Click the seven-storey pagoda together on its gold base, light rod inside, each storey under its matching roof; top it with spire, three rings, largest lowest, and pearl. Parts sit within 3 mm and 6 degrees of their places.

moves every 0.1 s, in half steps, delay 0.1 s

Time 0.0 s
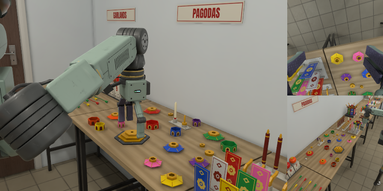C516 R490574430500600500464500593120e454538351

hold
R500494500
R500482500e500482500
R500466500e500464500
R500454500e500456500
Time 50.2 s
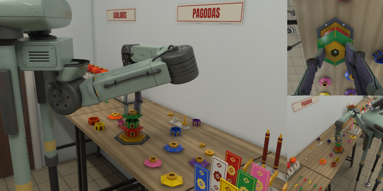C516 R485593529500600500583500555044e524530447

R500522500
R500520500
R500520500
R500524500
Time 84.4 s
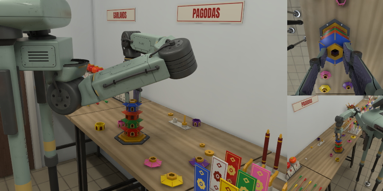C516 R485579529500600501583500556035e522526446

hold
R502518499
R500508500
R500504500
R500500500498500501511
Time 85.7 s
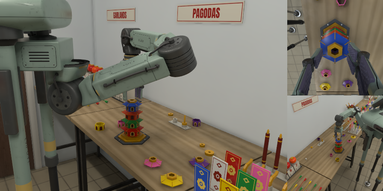C516 R485576529500600500583500556055e522524447

R458506550500480500500
R458532568498474501500
R466552575498474501500
R467562573500478500500
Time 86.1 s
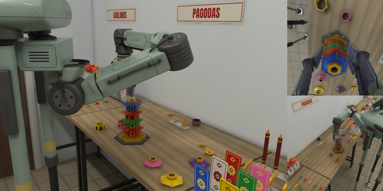C516 R475581543500600498571501570055e522524467

R455568556503484501500
R437572539503488501500
R427570519
R419568507
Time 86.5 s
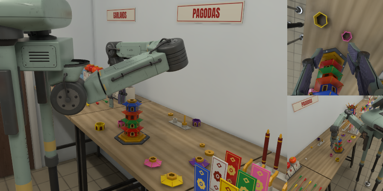C516 R464594552500600499564501576055e522527480

R423562503
R434552502
R451538500
R470522499
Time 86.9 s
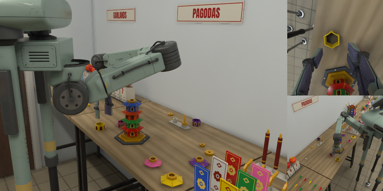C516 R448607552500600499564501576055e517531497

R488510499
hold
hold
hold
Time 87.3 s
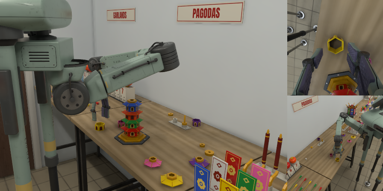C516 R446609552500600499565501576055e517531498

R499512503500498500500
R497526504500496500500
R496540504500496500500
R497546504502496499500
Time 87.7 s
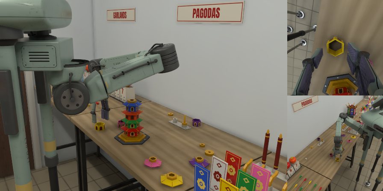C516 R446612553500600499563501578055e517533499

R499538503
R500522500
R500510500
hold
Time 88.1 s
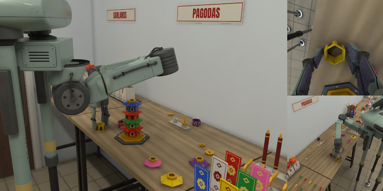C516 R446619553500600500562500578055e517536501

hold
R500500500500500500460
R500500500500500500460
R500500500500500500460
R500500500500500500460
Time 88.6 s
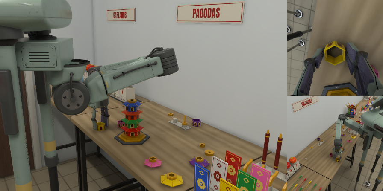C516 R446619553500600500562500578047e517537501

R500500500500500500460
R500500500500500500490
R500500500500500500490
R500500500500500500490
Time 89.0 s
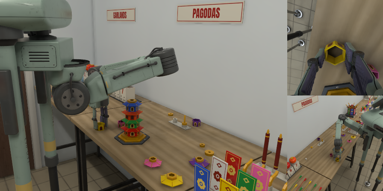C516 R445619553500600500562500578041e517537501

hold
hold
hold
hold
R500488500
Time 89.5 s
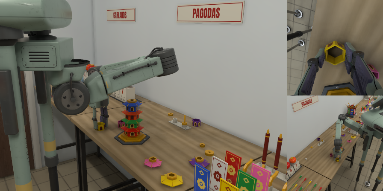C516 R446619553500600500562500578041e517537501

R500474500
R500450500e503484487
R502432499500502500500
R505416497500506500500
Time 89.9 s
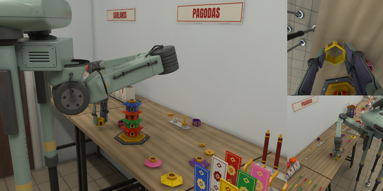C516 R446609553500600500563500578041e517533499

R510410493500510500500
R525412483498514501500e512484458
R544418471498514501500e523506444
R558428464498514501500e523500430
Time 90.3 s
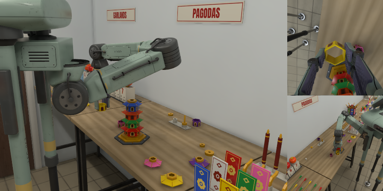C516 R451590549499600501569500572041e519528489

R562432460499514498500e517488422
R564434459499514498500
R568440457497514499500
R573452454498514501500
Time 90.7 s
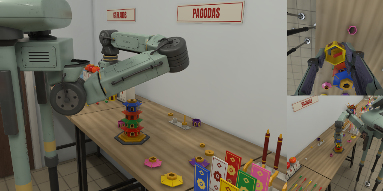C516 R463577542500600501576500565041e522527476

R578466450500514500500e502494405
R576484451499514498500e499498409
R566498458497512499500e498506425
R546504470e500514451
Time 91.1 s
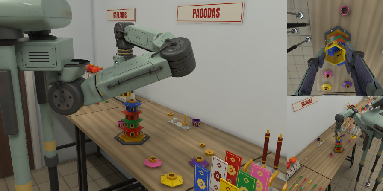C516 R480571531500600501582500557041e523526456

R529504481499504498500
R512502492
R504500498
hold
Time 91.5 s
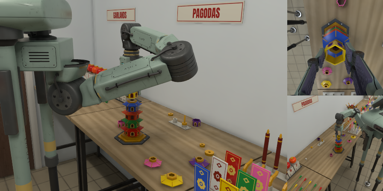C516 R485572528500600500583500555041e523528448

hold
R501508502
R502516504
R500520504
R499522503
